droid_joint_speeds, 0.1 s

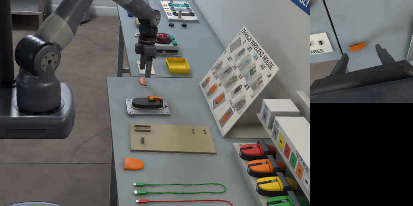R joints -40 51 75 0 55 33, 457 334 863, 0 -1 -100, 13 -99 1, 74. Torso joints 503. Base. Camera 176 -1511 1697, 16 87 -46, 99 -14 8

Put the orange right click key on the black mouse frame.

[0.00, 0.02, 0.02, 0.01, -0.04, 0.08, 0.33, 0.000, 0.000, 0.000, 0.00]
